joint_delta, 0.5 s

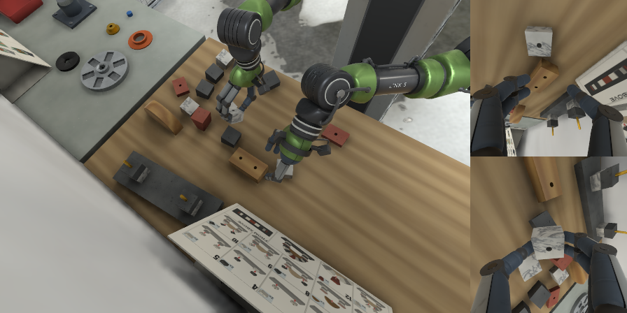R joints -10 -22 127 6 -108 20, 387 -174 90, 58 -2 -81, 80 -17 58, 38, tips 0 -28 144, 12 28 146, -12 28 146. L joints -36 -11 117 -32 -70 -102, 441 4 100, 25 -33 -91, 85 52 4, 57, tips 0 38 145, 12 -36 146, -12 -36 146. Torso joints 726. Base. Camera 649 176 739, -23 -36 -91, -66 74 -13

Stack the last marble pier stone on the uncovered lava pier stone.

R561627424330514063485t500521493i500482495m500484495 L493443492492524559501t500500500i500500500m500500500 B500500500
